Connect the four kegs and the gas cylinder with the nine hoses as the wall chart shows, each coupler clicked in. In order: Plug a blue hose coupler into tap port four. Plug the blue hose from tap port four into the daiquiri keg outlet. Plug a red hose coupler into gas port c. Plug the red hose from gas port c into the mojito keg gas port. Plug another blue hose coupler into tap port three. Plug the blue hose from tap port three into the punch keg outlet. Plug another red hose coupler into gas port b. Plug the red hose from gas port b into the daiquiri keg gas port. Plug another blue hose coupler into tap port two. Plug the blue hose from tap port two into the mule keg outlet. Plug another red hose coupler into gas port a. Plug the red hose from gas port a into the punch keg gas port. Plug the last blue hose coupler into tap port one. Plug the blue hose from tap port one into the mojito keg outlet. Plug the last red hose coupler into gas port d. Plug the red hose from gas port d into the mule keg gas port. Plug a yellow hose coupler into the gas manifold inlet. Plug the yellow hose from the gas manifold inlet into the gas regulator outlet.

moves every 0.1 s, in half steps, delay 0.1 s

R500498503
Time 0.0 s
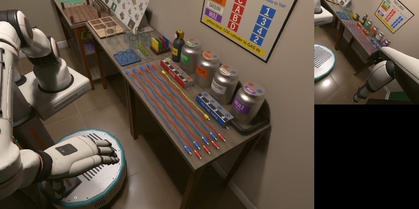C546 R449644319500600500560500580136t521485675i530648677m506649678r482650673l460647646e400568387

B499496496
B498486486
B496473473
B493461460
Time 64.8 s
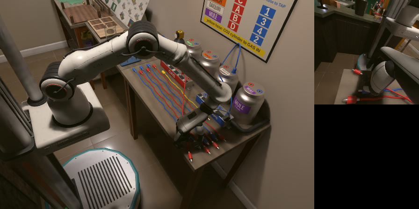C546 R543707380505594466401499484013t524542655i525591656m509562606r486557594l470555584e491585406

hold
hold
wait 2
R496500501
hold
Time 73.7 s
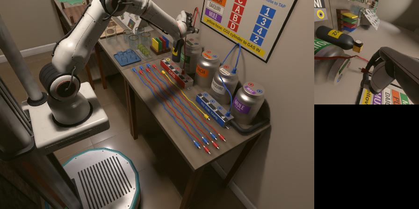C546 R563648556581531550448498585002t525549654i526581656m509564589r486562579l469559572e464567443

R499530496
R499512498
R497510497i501494497
R497508497
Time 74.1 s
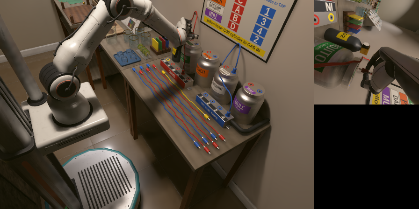C546 R563654556581531550448498585003t525549654i526581657m509564589r486562579l469559572e466569444

R499508496t501506498
hold
R500504497t501507497i501493496
Rt502508497i502491496
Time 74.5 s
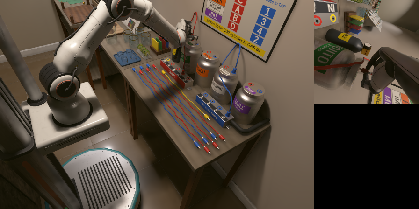C546 R563655556581531550448498585003t525549654i526582657m509564589r486562579l469559572e466569444

Rt502510496i502490495
Rt502513495i502487493l501500501
R499504496t503516493i503485491
R499508496t503516493i503484491
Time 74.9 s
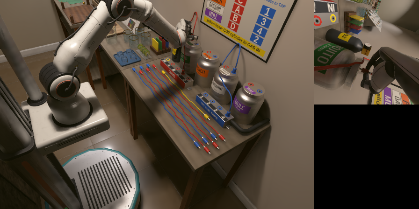C546 R563655556581531550448498585002t525549654i526581656m509564589r486562579l469559572e466569444

R499510496
R499512496
R499514496
R499516496
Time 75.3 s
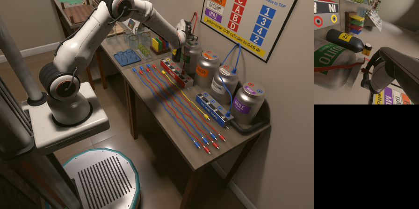C546 R563656556581531550448498585002t525550654i526581656m509564589r486562579l469559572e466570444

R501520494
R501524494
R501526492
R501528492
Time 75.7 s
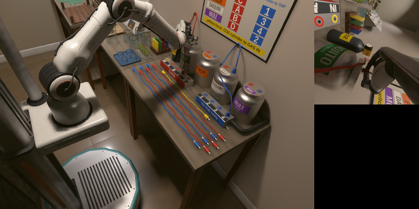C546 R563658556581531550448498585001t524550653i526581656m509564589r486562579l469559572e467571445

R502522493
Rt502515494
hold
hold
R502508496t502508497i502491496
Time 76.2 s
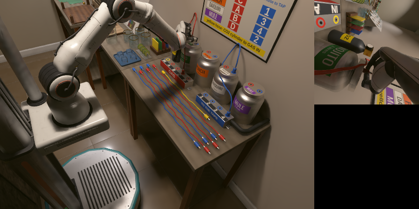C546 R563659556581531550448498585001t523551653i526582656m509564589r486562579l469559572e467571445

R502498499t501500500i500499500l500500501
R500496497t501499500i500501500l500500501
R495496494t500498500i500501500l501500500
R484494487t500498500i500501500l501500500
